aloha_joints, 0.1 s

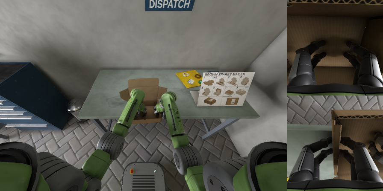R joints -7 -24 73 55 41 -112 -52, 514 -128 36, 21 10 -97, -10 99 8, 3, tips 18 -12 143, 18 8 142, -18 7 142, -18 -12 143. L joints -21 -6 65 41 42 -122 -23, 505 38 18, 2 0 -100, -7 100 0, 53, tips 18 36 147, 18 -33 147, -18 -33 146, -18 33 147. Torso joints 742. Base. Head 0 50. Camera 104 -1 735, 64 0 -76, 0 -100 0
[-0.359, -0.104, 1.126, 0.714, 0.734, -2.133, -0.407, 0.42, 0.018, 0.036, 0.147, 0.018, -0.033, 0.147, -0.018, -0.033, 0.146, -0.018, 0.033, 0.147, -0.117, -0.416, 1.270, 0.961, 0.709, -1.951, -0.902, 0.03, 0.018, -0.012, 0.143, 0.018, 0.008, 0.142, -0.018, 0.007, 0.142, -0.018, -0.012, 0.143, 0.742, 0.000, 0.000, 0.000, 0.000, 0.872]

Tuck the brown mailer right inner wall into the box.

[-0.354, -0.103, 1.090, 0.711, 0.719, -2.100, -0.431, 0.45, 0.018, 0.036, 0.146, 0.018, -0.035, 0.149, -0.018, -0.034, 0.147, -0.018, 0.037, 0.148, -0.037, -0.407, 1.263, 0.936, 0.848, -1.945, -0.981, 0.00, 0.018, 0.005, 0.135, 0.018, -0.014, 0.131, -0.018, -0.022, 0.121, -0.018, 0.015, 0.129, 0.740, 0.000, 0.000, 0.000, 0.000, 0.872]
